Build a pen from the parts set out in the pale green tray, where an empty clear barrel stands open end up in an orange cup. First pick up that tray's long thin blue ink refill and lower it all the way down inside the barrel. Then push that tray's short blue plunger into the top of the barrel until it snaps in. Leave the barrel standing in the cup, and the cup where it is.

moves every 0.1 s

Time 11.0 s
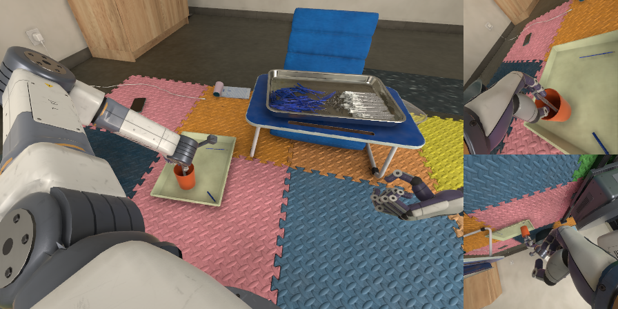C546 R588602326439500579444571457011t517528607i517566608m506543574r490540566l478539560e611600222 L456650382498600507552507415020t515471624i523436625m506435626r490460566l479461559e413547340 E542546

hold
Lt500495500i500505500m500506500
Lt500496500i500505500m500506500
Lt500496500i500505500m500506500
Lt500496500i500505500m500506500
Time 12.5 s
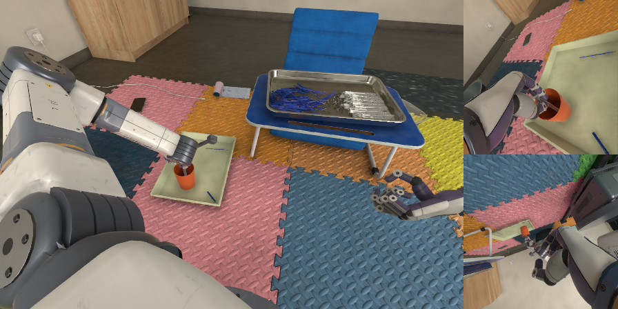C546 R588602326439500579444571457011t517528607i517566608m506543574r490540566l478539560e611600222 L456650382498600507552507415000t516461624i523446625m507448625r491460560l479460554e413547340 E542546

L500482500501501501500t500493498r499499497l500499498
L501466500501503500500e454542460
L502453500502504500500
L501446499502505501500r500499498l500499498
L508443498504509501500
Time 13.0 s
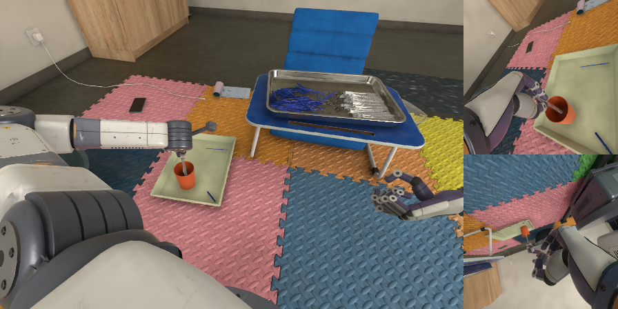C546 R588602326439500579444571457011t517528607i517566608m506543574r490540566l478539560e611600222 L457633382498600509548509413000t515461624i523446625m507448625r490459557l478459552e396566323 E542546

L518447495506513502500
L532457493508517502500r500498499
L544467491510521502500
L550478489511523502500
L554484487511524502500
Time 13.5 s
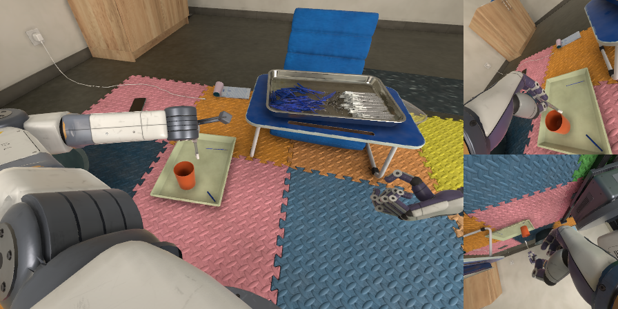C546 R588602326439500579444571457011t517528607i517566608m506543574r490540566l478539560e611600222 L471614380499598522523521405000t515461624i523446625m507448625r490457555l478458551e397564325 E542546

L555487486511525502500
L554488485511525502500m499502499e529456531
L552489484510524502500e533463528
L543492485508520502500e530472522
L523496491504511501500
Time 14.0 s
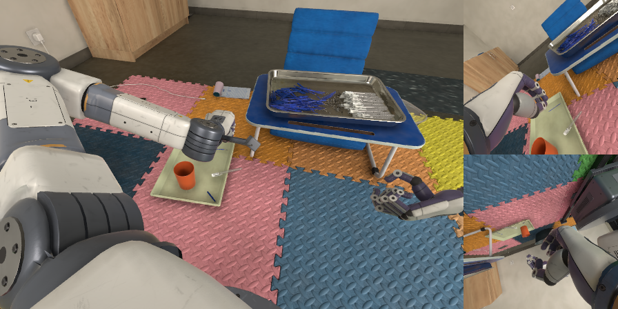C546 R588602327439500579444571457011t517528607i517566608m506543574r490540566l478539560e611600222 L500607372509591540479541411000t515458623i523448625m506450624r490457555l478458551e412544340 E542546

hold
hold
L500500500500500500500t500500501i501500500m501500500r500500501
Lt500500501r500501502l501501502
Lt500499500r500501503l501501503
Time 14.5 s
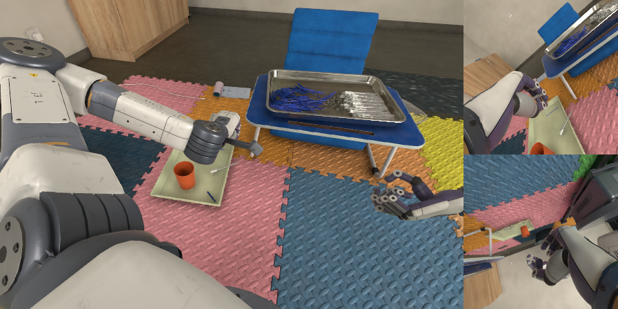C546 R588602326439500579444571457011t517528607i517566608m506543574r490540566l478539560e611600222 L502606371510591540476541412000t516459624i524448625m507450624r490457556l478458551e414543341 E542546

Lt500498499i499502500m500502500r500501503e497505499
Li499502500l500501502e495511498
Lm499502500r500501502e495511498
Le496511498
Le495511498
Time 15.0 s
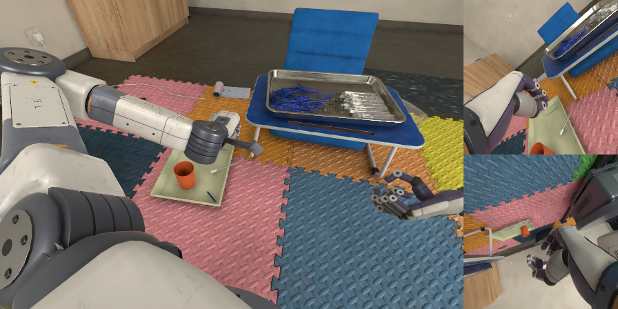C546 R588602326439500579444571457011t517528607i517566608m506543574r490540566l478539560e611600222 L502606371510591540476541412000t516459624i523449625m506450625r490459560l478460554e412547340 E542546

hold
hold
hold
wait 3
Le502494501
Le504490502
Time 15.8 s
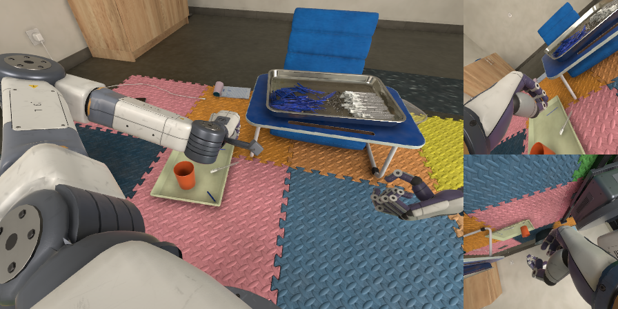C545 R586603328439500579444571457011t517528607i517566608m506543574r490540566l478539560e609600223 L500607373509591540476541412000t516459624i523449625m506450625r490459560l478460554e410548341 E542546

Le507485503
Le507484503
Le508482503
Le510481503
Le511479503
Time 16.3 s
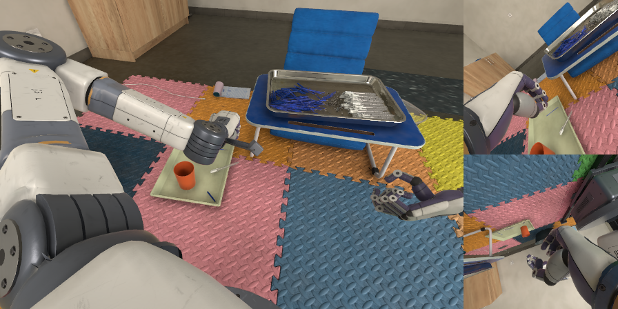C546 R588602326439500579444571457011t517528607i517566608m506543574r490540566l478539560e611600222 L502606371510591540476542412000t516459624i523449625m506450625r490459560l478460554e415539341 E542546

L490500508502497499500t500501500i500498500m500498500r500500501l501500501
L477501517504492498500t500508501i501490501m501489501r500500502l500500503e477517488
L468502523505490497500t499514501i501486501m501482501r499499503l500500503e464538478
L467502524505489496500t499513500i500486500m500485500r499500503l500500503e460560470
L467503525505489496500t500508500r500500502e464575463
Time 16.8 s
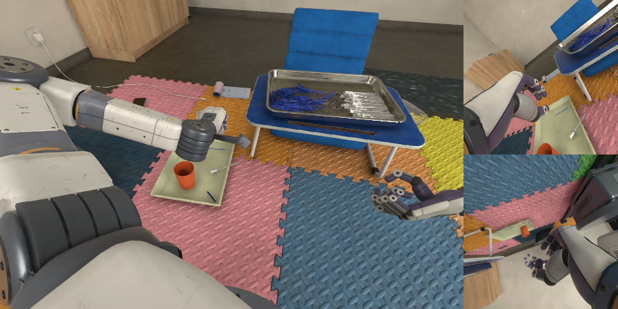C545 R586603328439500579444571457011t517528607i517566608m506543574r490540566l478539560e609600223 L489607381508588547489548413021t515471625i524435626m507435626r490458563l478460558e402552335 E542546

L463505527506487496500e473568462
L458508529507485496500m500499500r500501501l500500501e482548467
L459517526507484495500e490532476
L466528520506484494500r500501501e497522487
L478541512504485492500l501501501
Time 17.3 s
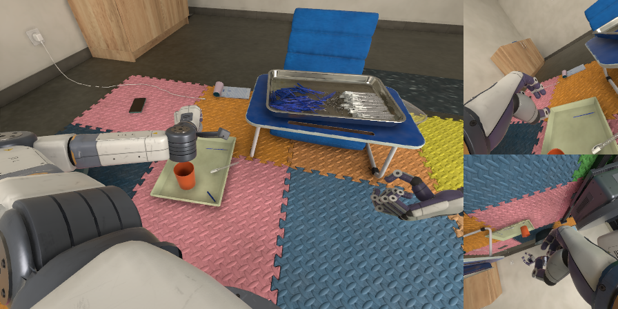C546 R588602327439500579444571457011t517528607i517566608m506543574r490540566l478539560e611600222 L472614393502582557514556418028t515474625i523432625m506432625r490460565l478460559e396575319 E542546

L494547505502488492500r500500501
L513547499500493492500
L528544494500498493500
L536541491499500493500
L538540491499501494500e530545491
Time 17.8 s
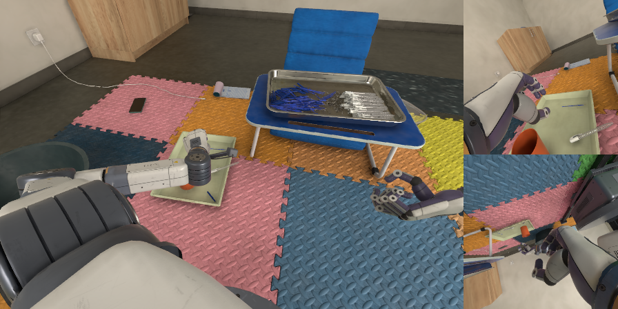C546 R588602327439500579444571457011t517528607i517566608m506543574r490540566l478539560e611600222 L477634393505581558530554421028t515475625i523432625m506432625r490460566l479461560e406599315 E542546

L538540495499502495500e532539493
L537540499500502496500e533535494
L534538503500501497500e534531495
L529533506
L523527507
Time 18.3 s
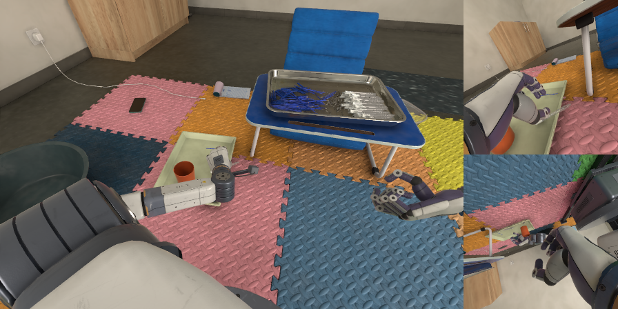C545 R586603328439500579444571457011t517528607i517566608m506543574r490540566l478539560e609600223 L494655393512581557533551421028t515475625i523432625m506432625r490460566l479461560e421617314 E542546

L517520505
L509511503
hold
hold
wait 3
L499500500
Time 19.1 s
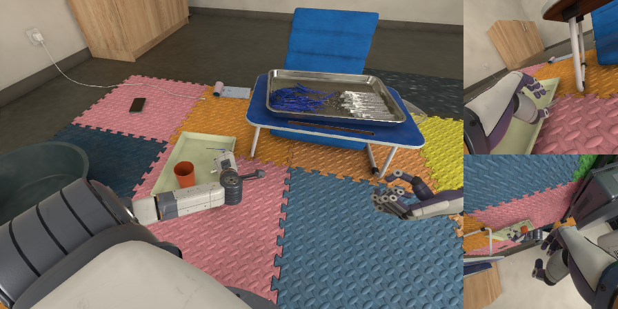C545 R586603328439500579444571457011t517528607i517566608m506543574r490540566l478539560e609600223 L499662395512581557533551421028t515475625i523432625m506432625r490460566l479461560e427620313 E542546

hold
hold
L500501501t500498500i500501500m500501500
L500505503500501499500t500497500l500500499
L500509505500501498500t500493498i500503499m500503499r500500498l500500498
L500512507500501498500t500498500i500501500m500501500r500500499l500500499
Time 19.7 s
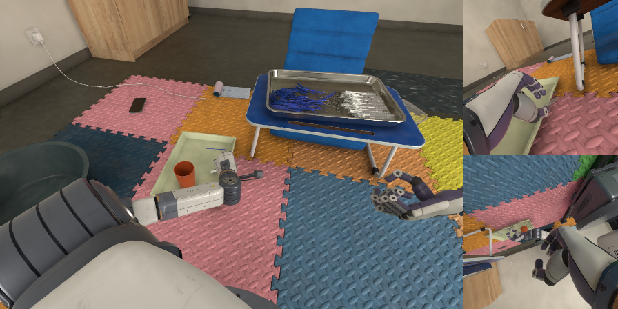C545 R586603328439500579444571457011t517528607i517566608m506543574r490540566l478539560e609600223 L499664396514581557533551420023t515471624i523433625m506433625r490460566l479461559e427620313 E542546

L501513509500501498500t500496499i500502500m500502500r500500499
L501513509t500502500i500499500m500500501r500500501l500500501
L501511508500501499500t500496499i500502499m500502499r500500499l501500500
L502509506t500501500i500501500m500501500r500500501l500500501
L502507505t500496499i500502500m500502499r500500499l500500499
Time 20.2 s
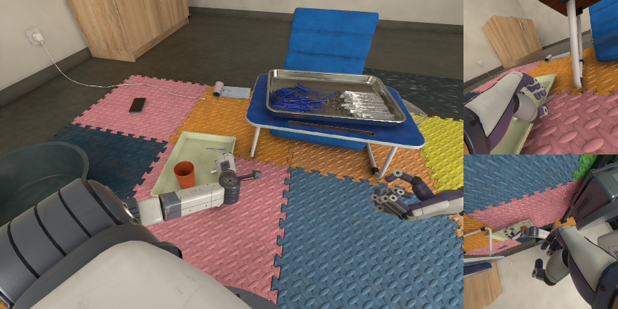C545 R586603328439500579444571457011t517528607i517566608m506543574r490540566l478539560e609600223 L500670401517581557533550420018t515468623i523435625m506435625r490460565l479461559e430621314 E542546

L501504503t500495499i500503500m500503499r500500497l501500497
hold
Lr500500497l501499497
Lt500504501i500499500m500499501r500500503l500500503
Lt500507502i500499501r500500502l500500502
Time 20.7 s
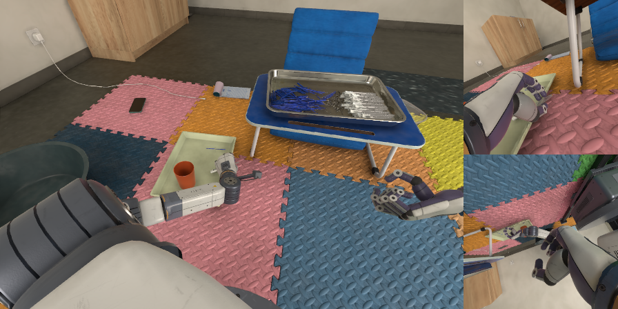C545 R586603328439500579444571457011t517528607i517566608m506543574r490540566l478539560e609600223 L500671401517581557533550420014t515466623i523437625m506437624r490460564l479461558e431622314 E542546

Lt500501502i500502501m500503501r500500504l500500503
Lr500500502
Lt500495500i500505500m500504500
Lt500495500i500506500m500505500
Lt500495500i500506500
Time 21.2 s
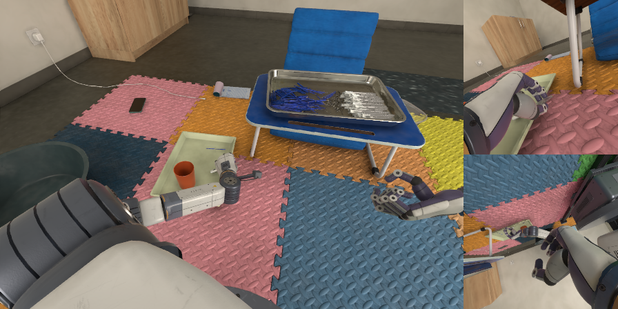C545 R586603328439500579444571457011t517528607i517566608m506543574r490540566l478539560e609600223 L500671401517581557533550420008t515464624i523442626m506442625r490460566l479461559e431622314 E542546

Lt500497500i500506500m500499500
Lt500497499i500502499m500501499
Lt500493497i499503498m500504498r500500499l500500499
Lt501488496i499504498m500507498r500500497l500500497
Lt501487496i499505498m500506498
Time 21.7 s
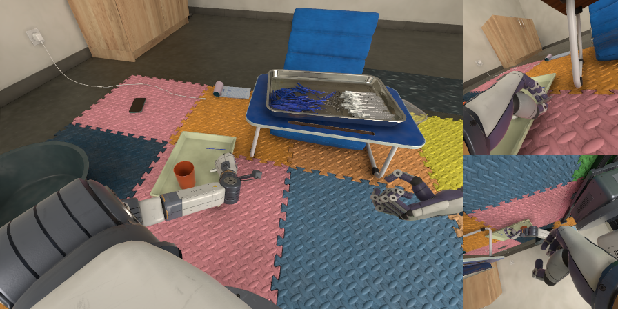C545 R586603328439500579444571457011t517528607i517566608m506543574r490540566l478539560e609600223 L500671401517581557533550420004t515463624i524444626m507443625r490460564l479461557e431622314 E542546

Li499506498r500500497l501499497
Lt501489496m499506497r500500497
Lr500500497l501499498
hold
Lr500500497l500500498
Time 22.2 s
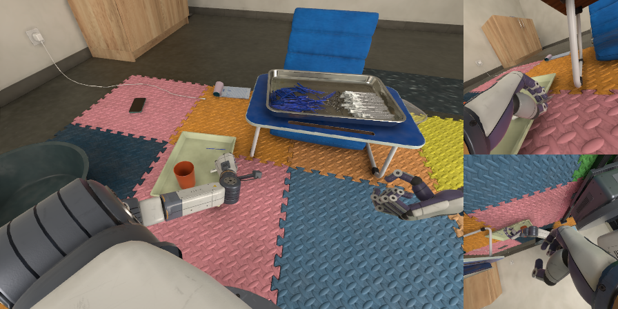C545 R586603328439500579444571457011t517528607i517566608m506543574r490540566l478539560e609600223 L500670401517581557533550420004t515463624i524444625m506443625r490460560l479460554e431622314 E542546

L500498499
L500485494500503498500t502488496r500499497l500500498e487491503
L502471488500507496500e475484504
L507462481499512493500e467480504
L514461477498516490500r499499499l500499499e467478503
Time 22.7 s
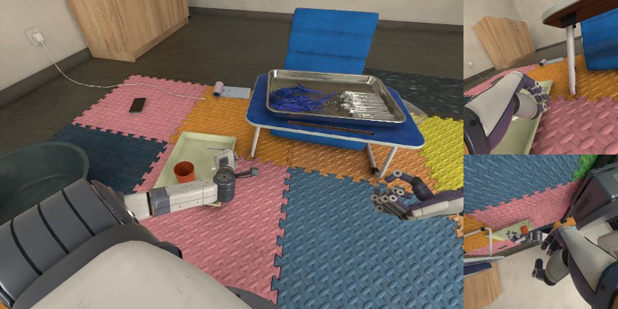C546 R588603326439500579444571457011t517528607i517566608m506543574r490540566l478539560e611600222 L505658394529579553526547416004t515463624i524444625m506443625r490459557l479459552e425616314 E542546

L521464475498519488500e471478504
L526468475499520487500e477479505
L528472475498521487500m500505498r500498499
L527472476498521487500
L527473477498521487500
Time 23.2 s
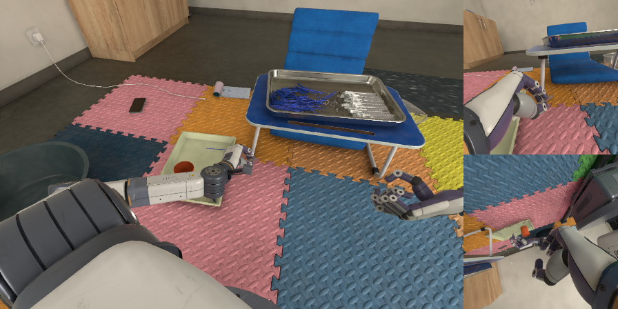C545 R586603328439500579444571457011t517528607i517566608m506543574r490540566l478539560e609600223 L517643382562571535505541409004t515463624i524444625m507443625r490457556l478459551e411606317 E542546

L527475477498521487500
L527474478499521487500e494490504
L526475479499521487500e497493503
L525476480498521487500e501499502
L525477480498521487500e504505500
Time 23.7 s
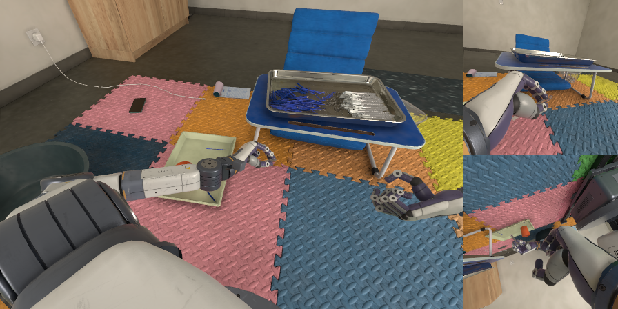C546 R588603327439500579444571457011t517528607i517566608m506543574r490540566l478539560e611600222 L533629368584555506480540411004t515463624i524444625m507443625r490457556l478459551e411602318 E542546

L526476480498521486500
L526476480498521486500
L527477480498521487500
L528476479499521487500
L529475479499521487500
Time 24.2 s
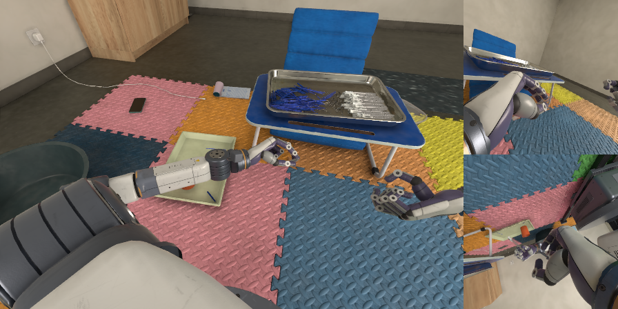C545 R586603328439500579444571457011t517528607i517566608m506543574r490540566l478539560e609600223 L546616358590534472458545421004t515463624i524444625m507443625r490457556l478459551e416608320 E542546

L529475478498521487500
L530474478498521487500e534513509
L531473477498521487500e539514509
L532473477499521487500
L532474476499520488500
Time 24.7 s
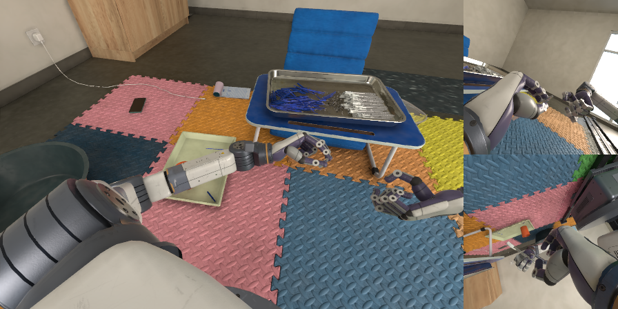C546 R588603327439500579444571457011t517528607i517566608m506543574r490540566l478539560e611600222 L563601344578513439443554438004t515463624i524444625m507443625r490457556l478459551e436614324 E542546

L531477476498519488500
L528482476498517489500
L524490478499514491500
L519496481500510494500
L511500489500505497500
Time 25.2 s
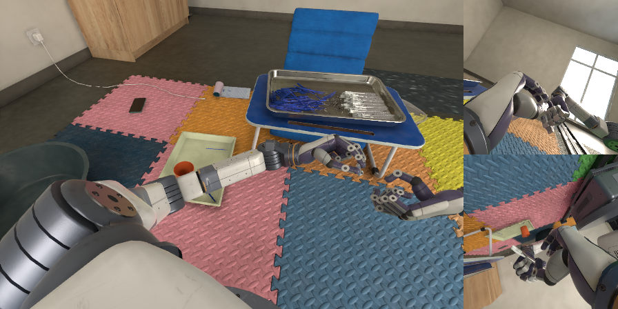C546 R588602326439500579444571457011t517528607i517566608m506543574r490540566l478539560e611600222 L574595332562501422439562451004t515463624i524444625m507443625r490457556l478459551e456617326 E542546

L504500496
hold
L499500500500500500500
hold
hold
R497501501502504503500 L500500500498498499500
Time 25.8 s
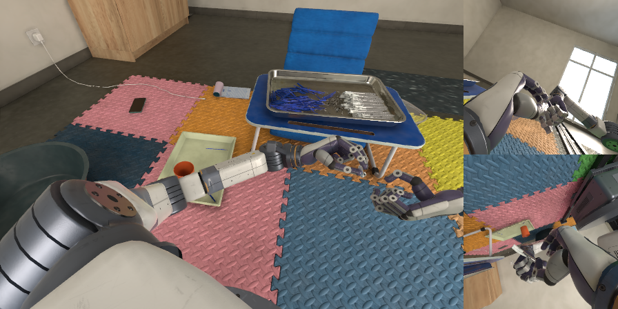C546 R588602326439500579444571457011t517528607i517566608m506543574r490540566l478539560e611600222 L575595331561500421438563452004t515463624i524444625m507443625r490457556l478459551e458617326 E542546

R494502503504508505500 L500501500497496498500
R491504505505511507500 L500501499496494497500
R491504505506512508500 L499501499495494497500
R491504504506511508500 L499501499495493497500
R492503504506510507500 L499501500495493496500
